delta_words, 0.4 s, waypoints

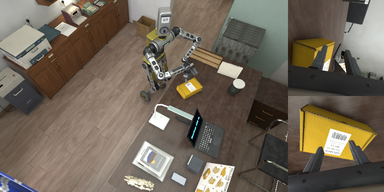R 488 1616 1170, 22 97 -12, 47 0 88, 60. L 603 1646 1282, 61 34 -72, 17 -94 -30, 40. Base. Camera 2540, 0 86 51, 100 0 0

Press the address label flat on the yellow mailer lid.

R left 87 up 51 near 3 tipaway 0 L right 0 tipaway 0 B500500500
